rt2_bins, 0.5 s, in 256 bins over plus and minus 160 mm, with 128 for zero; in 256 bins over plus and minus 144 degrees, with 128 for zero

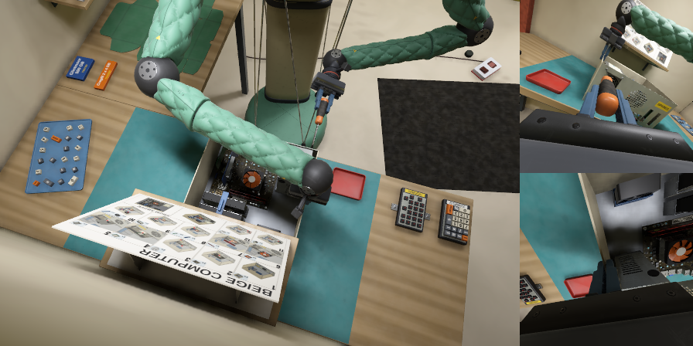R 810 20 162, 0 0 -100, -24 -97 0, 3. L 471 80 157, 97 -24 0, -23 -93 28, 29. Base. Camera 1102 -98 1138, -36 -3 -93, -5 100 -1

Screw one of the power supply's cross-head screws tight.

0 128 128 128 128 128 128 255 128 129 128 181 117 122 255 128 128 128
